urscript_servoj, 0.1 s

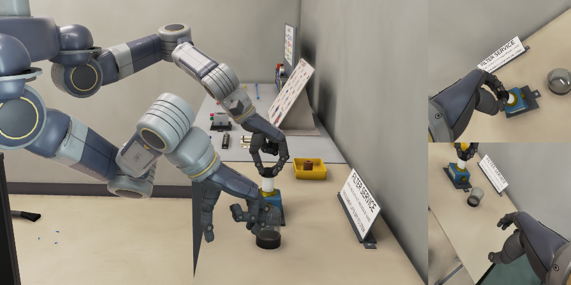R joints -44 56 70 121 -26 -113 -66, 442 -200 123, 1 1 -100, 93 38 1, 66, tips 15 6 124, 24 87 125, 6 88 125, -10 40 66, -22 39 60. L joints 34 101 -101 99 63 -64 76, 545 111 121, -1 0 -100, -100 -3 1, 15, tips 17 -33 123, 24 -63 125, 4 -62 124, -10 -40 60, -21 -40 55. Torso joints 576. Base. Camera 401 -905 491, 2 96 -28, 100 -2 -1
servoj([-0.7673, 0.9832, 1.2169, 2.1046, -0.4494, -1.9663, -1.1544]) # right
rq_move(79) # right
set_thumb([0.015, 0.006, 0.124]) # right
set_index([0.024, 0.087, 0.125]) # right
set_middle([0.006, 0.088, 0.125]) # right
set_ring([-0.010, 0.040, 0.066]) # right
set_little([-0.022, 0.039, 0.060]) # right
servoj([0.5917, 1.7702, -1.7704, 1.7219, 1.1022, -1.1241, 1.3341]) # left
rq_move(216) # left
set_thumb([0.017, -0.033, 0.123]) # left
set_index([0.024, -0.063, 0.125]) # left
set_middle([0.004, -0.062, 0.124]) # left
set_ring([-0.010, -0.040, 0.060]) # left
set_little([-0.021, -0.040, 0.055]) # left
set_torso([0.576])
set_base([0.000, 0.000, 0.0000])

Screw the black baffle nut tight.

servoj([-0.7682, 0.9823, 1.2172, 2.1049, -0.4492, -1.9654, -1.1543]) # right
rq_move(78) # right
set_little([-0.021, 0.039, 0.059]) # right
servoj([0.7084, 1.7415, -1.7491, 1.7058, 1.2486, -0.8811, 0.8327]) # left
rq_move(255) # left
set_thumb([0.016, -0.055, 0.115]) # left
set_index([0.022, -0.050, 0.121]) # left
set_middle([0.006, -0.052, 0.121]) # left
set_ring([-0.010, -0.040, 0.059]) # left
set_little([-0.021, -0.040, 0.053]) # left
set_base([0.000, 0.000, 0.0001])
